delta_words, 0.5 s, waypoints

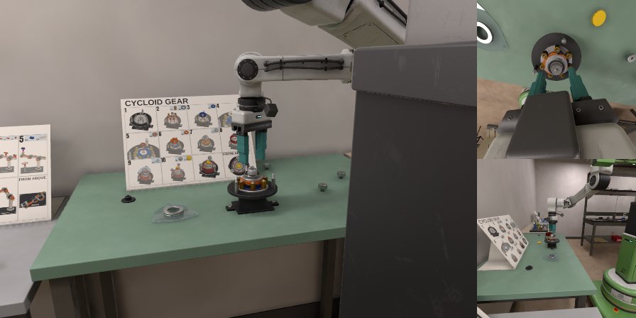R 32 247 884, 0 100 0, 77 0 63, 47. Base. Camera 389, 0 28 96, 100 1 0

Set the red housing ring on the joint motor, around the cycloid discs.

R up 21 tipaway 0 B500500500
